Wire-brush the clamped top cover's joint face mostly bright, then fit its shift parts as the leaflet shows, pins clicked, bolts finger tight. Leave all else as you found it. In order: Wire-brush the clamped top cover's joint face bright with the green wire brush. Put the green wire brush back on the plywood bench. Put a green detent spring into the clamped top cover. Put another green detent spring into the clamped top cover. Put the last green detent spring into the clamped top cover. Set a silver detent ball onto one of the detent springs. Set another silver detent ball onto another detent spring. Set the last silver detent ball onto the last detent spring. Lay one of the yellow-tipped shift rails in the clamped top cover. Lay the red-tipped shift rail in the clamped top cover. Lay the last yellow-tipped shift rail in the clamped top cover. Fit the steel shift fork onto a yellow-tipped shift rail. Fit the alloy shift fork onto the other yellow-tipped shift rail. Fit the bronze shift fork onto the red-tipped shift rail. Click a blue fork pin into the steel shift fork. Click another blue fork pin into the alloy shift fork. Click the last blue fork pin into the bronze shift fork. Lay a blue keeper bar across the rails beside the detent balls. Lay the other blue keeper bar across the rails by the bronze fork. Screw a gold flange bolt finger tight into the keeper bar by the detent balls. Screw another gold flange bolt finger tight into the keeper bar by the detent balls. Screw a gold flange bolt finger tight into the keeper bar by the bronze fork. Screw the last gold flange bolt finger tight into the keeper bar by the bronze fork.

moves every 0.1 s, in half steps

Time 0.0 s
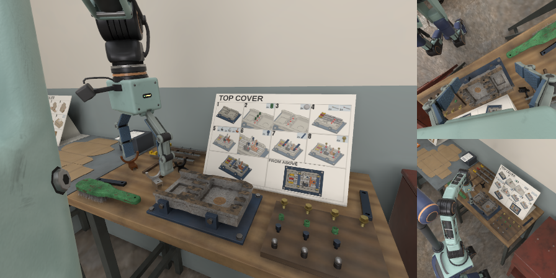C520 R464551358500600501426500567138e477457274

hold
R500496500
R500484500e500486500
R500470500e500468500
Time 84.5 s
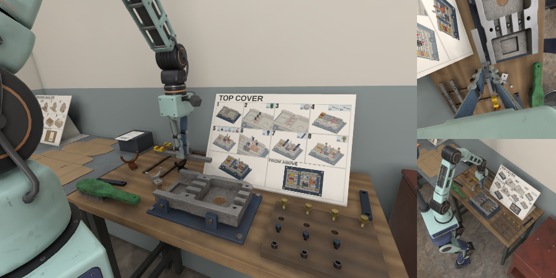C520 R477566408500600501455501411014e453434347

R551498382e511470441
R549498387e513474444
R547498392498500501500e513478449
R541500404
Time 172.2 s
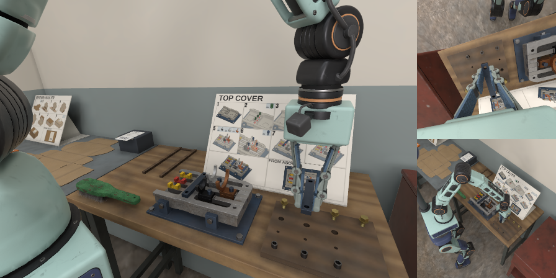C520 R542564338501600500411501547018e484434320

R388500539499498503500
R397498549
R410500554501498502500
R424504552501498502500
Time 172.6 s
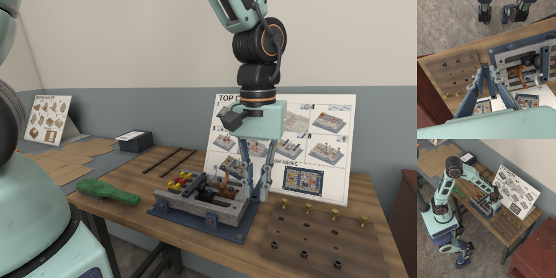C520 R521565349501600500411501545018e471429322

R441510545
R458516538
R476522521
R491522508
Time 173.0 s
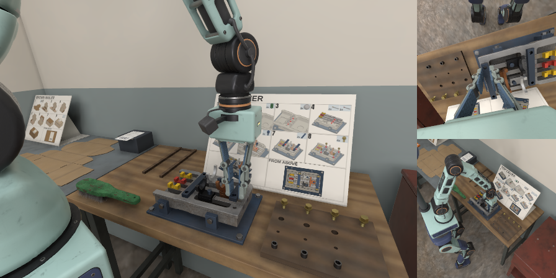C520 R513568355500600499411500545018e469429325

R498514501
hold
hold
hold
R502504499
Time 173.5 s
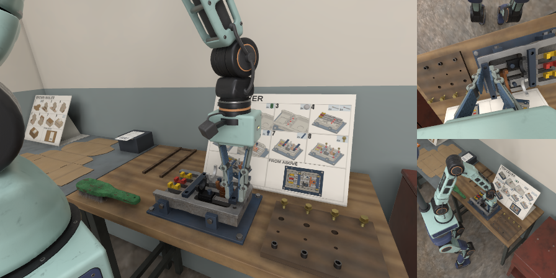C520 R513570355500600500411500545018e470430326

R502508499500498500500
R502510499
R501510497
R499510498
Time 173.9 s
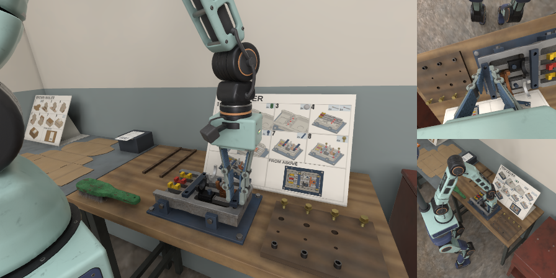C520 R514572355500600500410500544018e472431327

R500510500
hold
hold
hold
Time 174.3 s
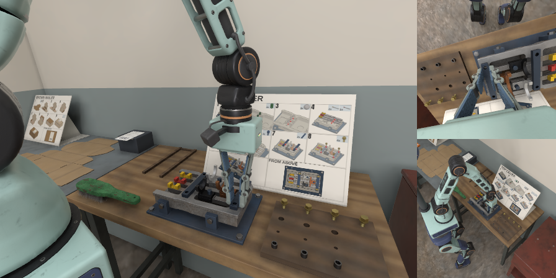C520 R514574355500600500410500544018e473431328

R500500500502500499510
R500500500500500500506
hold
hold
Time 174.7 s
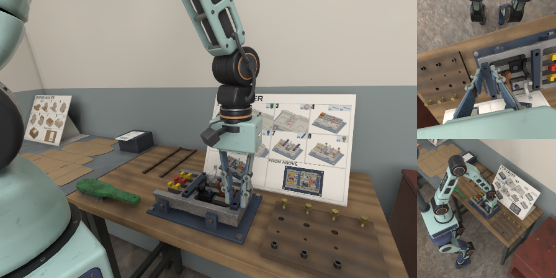C520 R514574355500600500410500544024e473431328

hold
hold
R500486500
R505472502500496500500
R529470507502476499500
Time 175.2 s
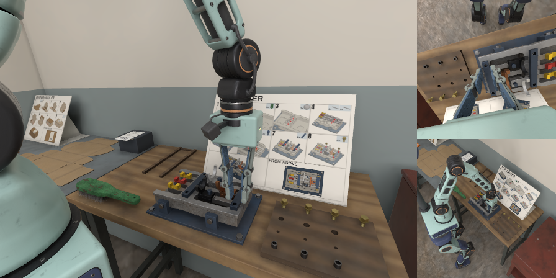C520 R515570355500600500409500541024e471430326

R555476516500452500500
R577488521500428500500
R586498524500412500500
R587506521500410500500
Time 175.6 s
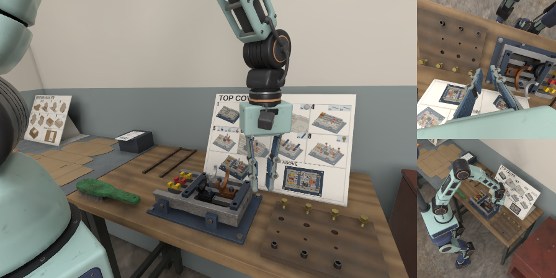C520 R532567360500600499401500486024e480434325

R583512521502414499500e561536504
R564524518502434499500
R545534513502456499500
R523534508502480499500
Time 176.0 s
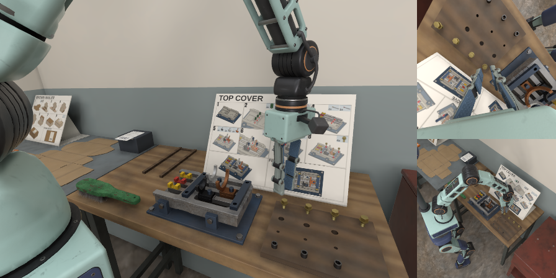C520 R544573363499600500416499445024e492442327

R507526501
R500514500
R500506500499500498500
hold
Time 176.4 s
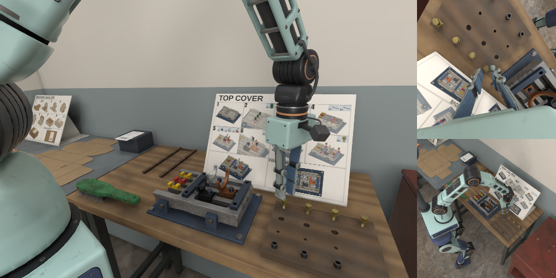C520 R545576363500600500417500444024e494444328

hold
R500510500
R500520500500498500500
R501524502
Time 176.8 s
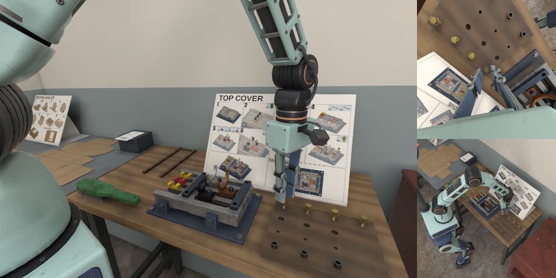C520 R545578363500600500417500444024e495445328

R501520502
R500512500
hold
hold
R500498500500500500484
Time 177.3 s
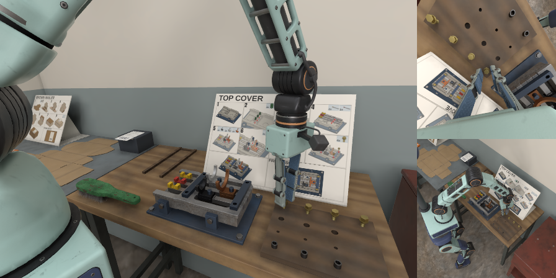C520 R545581363500600500417500444024e497447329

hold
R500500500
hold
hold
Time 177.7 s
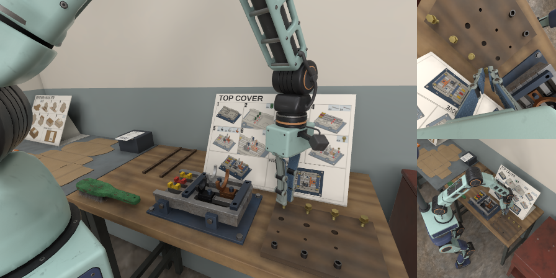C520 R545581363500600500417500444012e496447329

hold
R500486500
R500470500
R500456500
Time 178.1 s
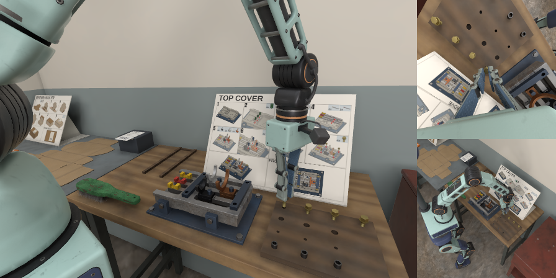C520 R545576363500600500417500444012e495445328

R499448503500498500500
R490434507500486500500
R477424512501470502500
R457422521501440502500
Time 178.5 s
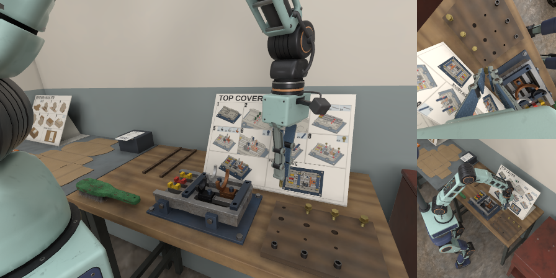C520 R542564365500600500424500435012e488438324

R437426530501412502500
R422442536500400500500
R417462540500396500500
R417478540499394503500
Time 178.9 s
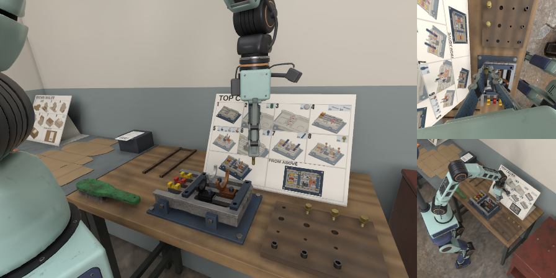C520 R524550373501600500495500400012e478431319

R417488540499394503500
R413494542501394502500
R412500542501396502500
R413512542501404502500
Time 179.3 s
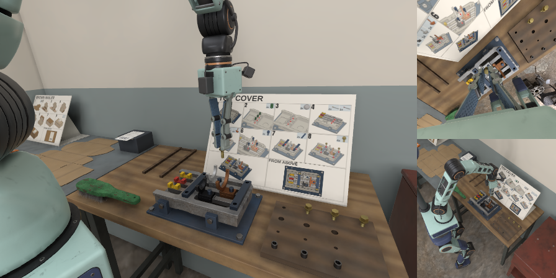C520 R505550382501600499568499427012e474429319

R421528539501416502500
R440542528501440502500
R463550516501462502500e534522518
R483546507501482502500e543524508
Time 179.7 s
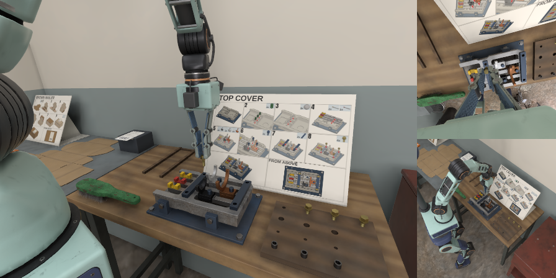C520 R494559388500600499591499459012e478432323

R496532502e536520502
R500516500
hold
hold
hold
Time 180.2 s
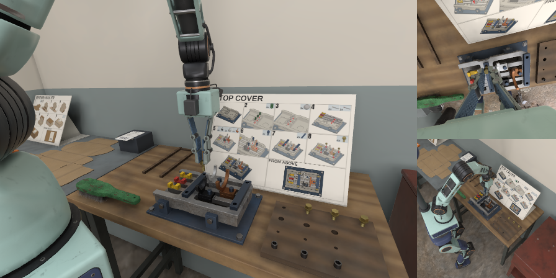C520 R494562388500600500591500459012e482435324

R500502500
R501508502
R501510502
R501510502
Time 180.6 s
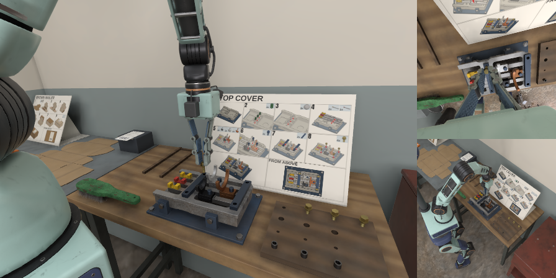C520 R494564388500600500591500459012e483435324

R501510502
R500512500
R502512499
R502512499
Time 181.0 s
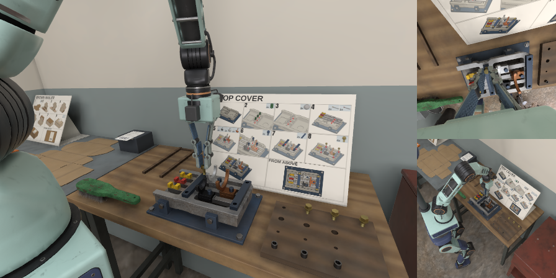C520 R495566388500600500591500459012e484436326

R500510500
R498510501
R500512500
R500512500
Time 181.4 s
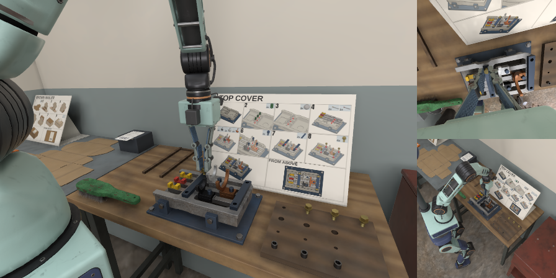C520 R495569388500600500591500459012e485437327

R500508500
R500504500502500499500
R500500500
hold
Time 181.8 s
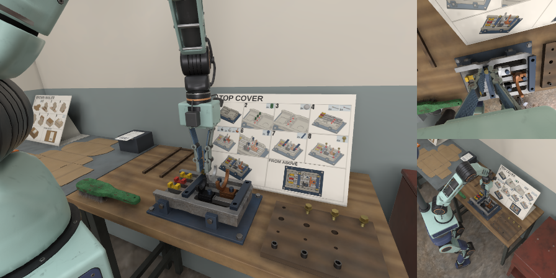C520 R494569388500600500591500459012e486438327

hold
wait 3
R500500500500548500504
R500500500500596500500
R500500500500614500500
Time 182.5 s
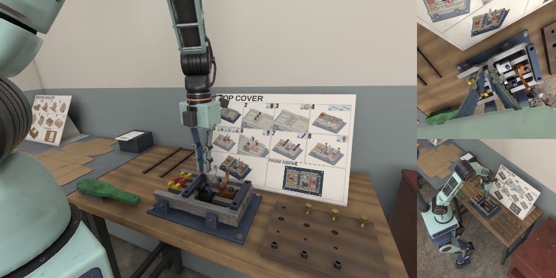C520 R494569388500600501572500430012e483437329

R500500500497612499500
R500500500497614499500
R500500500499614498500
R500500500499614498500
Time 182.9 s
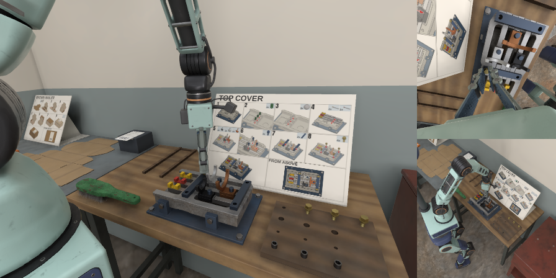C520 R494570388500600500493500400012e476435332

R501500502497612499500
R501500502497612499500
R501500502499614498500
R503500501501614497500
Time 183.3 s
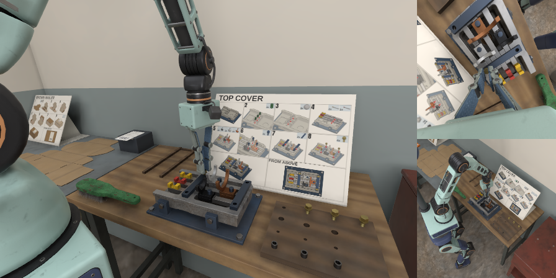C520 R494570388500600500420500440012e470434336

R503500501501614497500
R503500501499614498500
R503500501499614498500
R503500501499614498500
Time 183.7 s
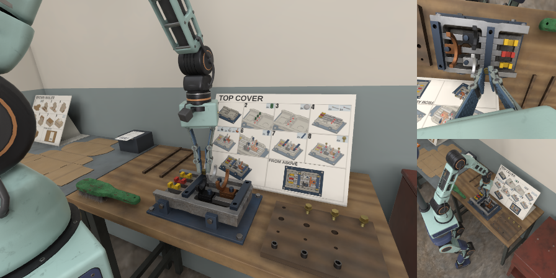C520 R494570388500600500401500510012e464433340

R503500501501614497500
R504500500501614497500
R504498500499616498500
R504498500499614498500
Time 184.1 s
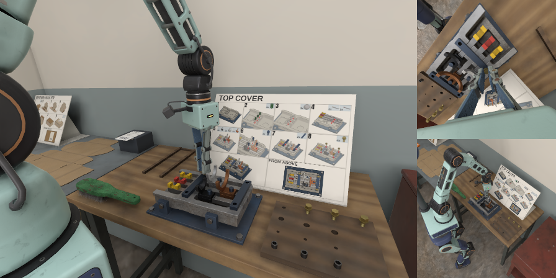C520 R494570388500600500452500588012e459434343

R504498500499614498500
R504498500501616497500
R504498500499616498500
R506498499498616496500
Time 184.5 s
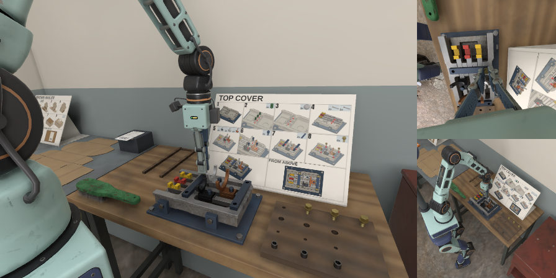C520 R494570388499600500536500593012e453434347

R506498499498614496500
R506498499501614497500
R506498499501616497500
R506498499498616496500
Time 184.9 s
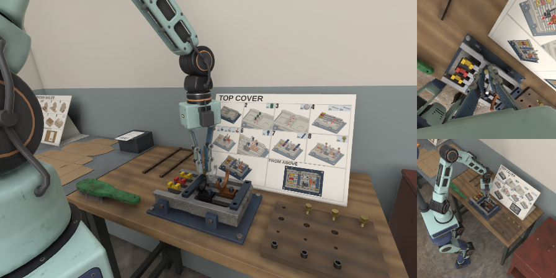C520 R494570388499600501595501533012e447436351

R506498499498612496500
R506498499499614498500
R506498499501608497510
R506498499499566498500
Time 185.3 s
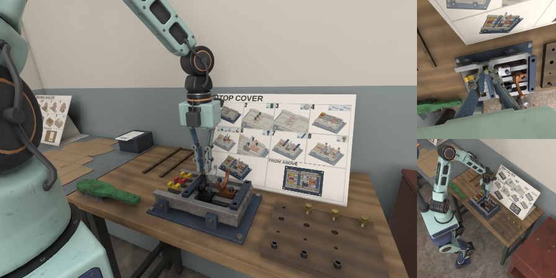C520 R494570389499600501588501452015e440439355

R504498498499524498500
hold
hold
hold
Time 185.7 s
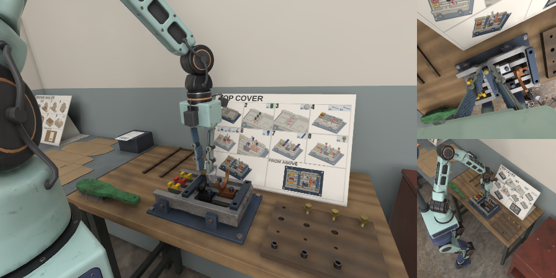C520 R495569389500600501582500443022e439440356

hold
R497502499500454500500
R496502500498406501500
R497500499498388501500
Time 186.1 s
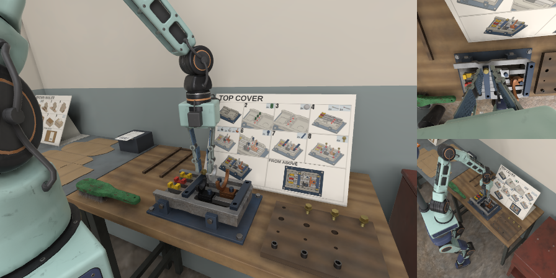C520 R494570388500600500599500484022e442438354

R500500500500386500500
R500500500501388502500
R500500500501388502500
R500500500501388502500e523492483
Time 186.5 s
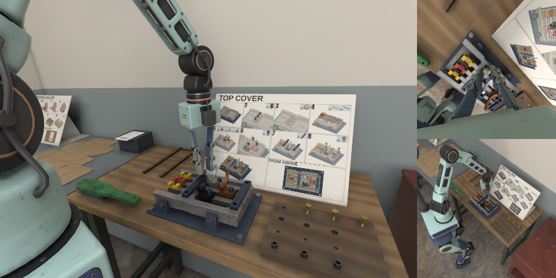C520 R494570388500600500577500564022e449435349

R497500499500388500500
R500500500500386500500
R500500500501388502500
R500500500499388503500
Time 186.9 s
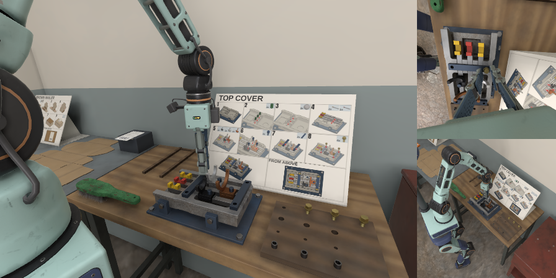C520 R494570388500600500502500600022e454434346

R500500500500388500500
R500500500500386500500
R500500500501388502500
R501500502501386502500
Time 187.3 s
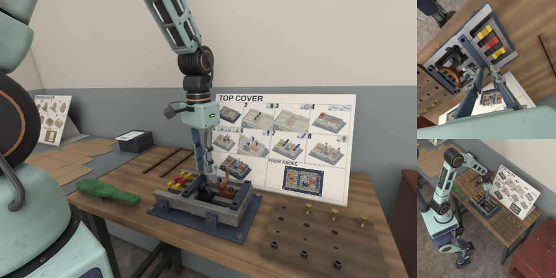C520 R494570388500600500426500568022e460433342

R500500500500386500500
R500500500500386500500
R500500500501386502500
R500500500501388502500
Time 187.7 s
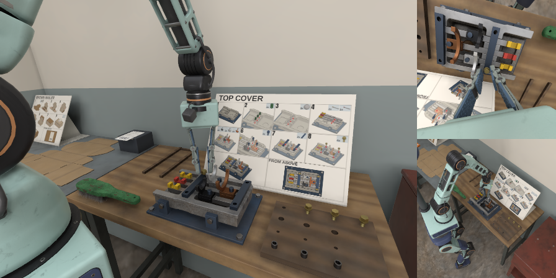C520 R494570389500600500401500488022e466433339

R500500500500386500500
R499500498500388500500
R500500500501388502500
R500500500501388502500
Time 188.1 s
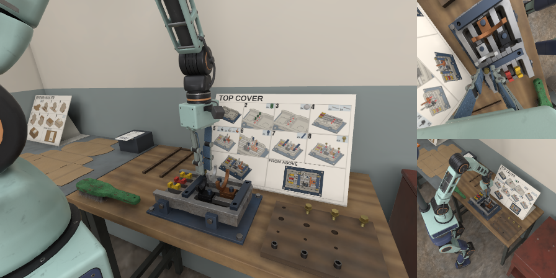C520 R494570388500600500444500417022e472434335

R500500500500386500500
R500500500500388500500
R500500500501388502500
R500500500501388502500
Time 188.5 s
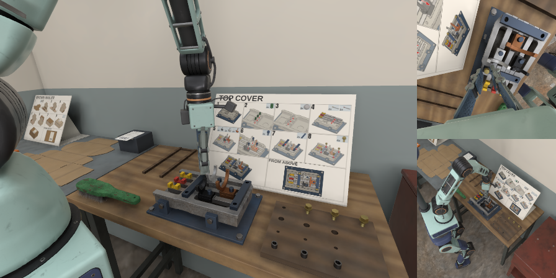C520 R495570388500600500526500403022e478435331

R500500500501386502500e526508484
R498502501503388501500
R498502501503394501486
R502500499500436500500
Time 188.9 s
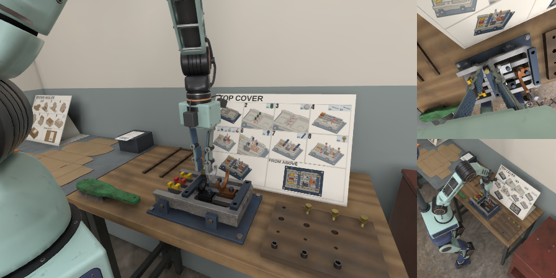C520 R494570388500600500587500450018e484437328

R502500499500476500500
hold
R500500500500508500500
R500500500500550500496
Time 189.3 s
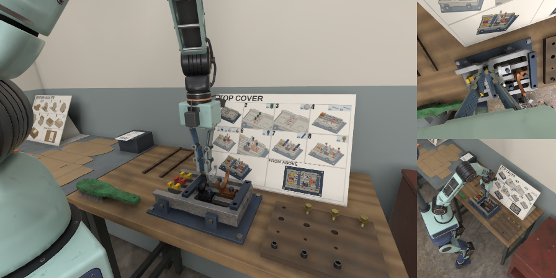C520 R495570388500600500588500452012e485438327

R500500500500592500500
R500500500499612498500
R500500500497614499500
R500500500497614499500
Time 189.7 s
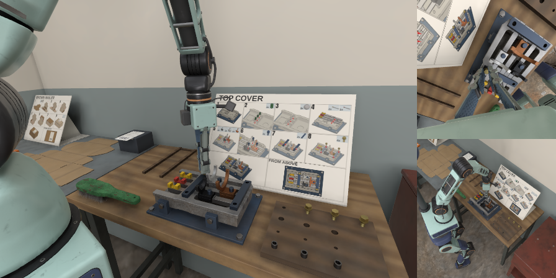C520 R495570388500600500519500402012e479435331

R500500500497616499500
R500500500499612498500
R500500500499612498500
R500500500499614498500
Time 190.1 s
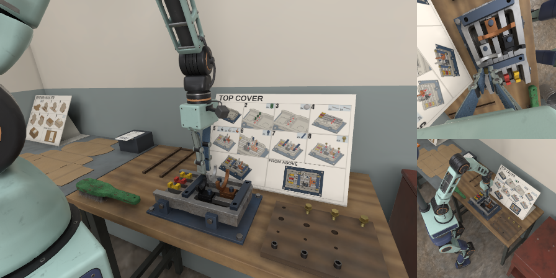C520 R494570388500600500439500421012e473434335

R501500502500616500500
R501500502500616500500
R501500502499614498500
R501500502499614498500
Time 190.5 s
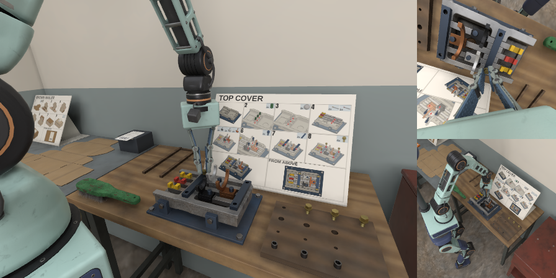C520 R494570388500600500400500496012e467433338

R501500502500614500500
R501500502500614500500
R501500502499614498500
R503500501499614498500
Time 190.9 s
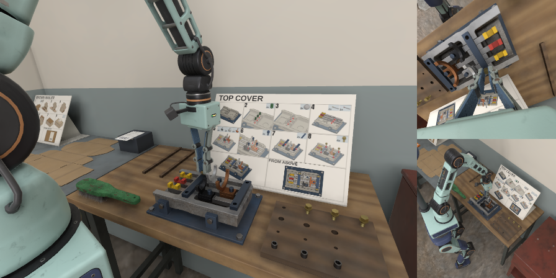C520 R494570388500600500432500574012e461433342

R503500501499614498500
R503500501499612498500
R503500501499614498500
R503500501499616498500
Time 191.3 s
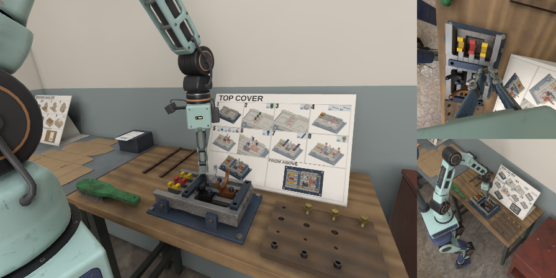C520 R494570388500600500512500599012e456434345

R503500501499616498500
R503500501499614498500
R502500499499614498500
R502498499499616498500
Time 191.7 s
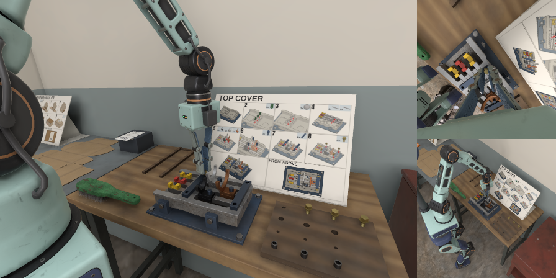C520 R494570389499600500576500564012e450436349

R502498499499614498500
R502498499499614498500e461514526
R502498499499614498500
R502498499498614496500
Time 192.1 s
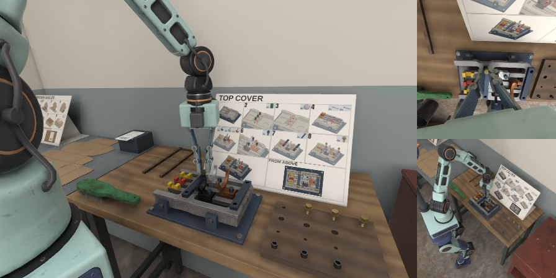C520 R494570388499600501596501473012e442438354

R502498499499608498510
R502498499499566498500
R502498499499524498500
hold
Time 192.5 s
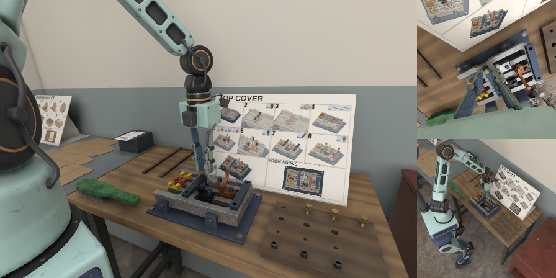C520 R494570389500600501577500437022e437440357

hold
hold
R499502498500452500500
R497502499498406501500
